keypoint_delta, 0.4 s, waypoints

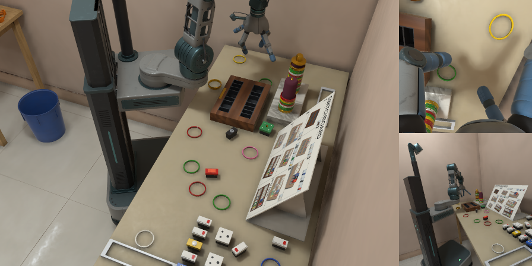R 228 992 1399, 0 100 0, 83 0 56, 65, tips 0 -42 158, 124 0 138, 0 42 158, -124 0 138. Base. Camera 1134, 0 74 67, 100 0 0

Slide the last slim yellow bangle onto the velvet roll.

R457585599503500503495499500i499500500m500499500r500500500 B500500500
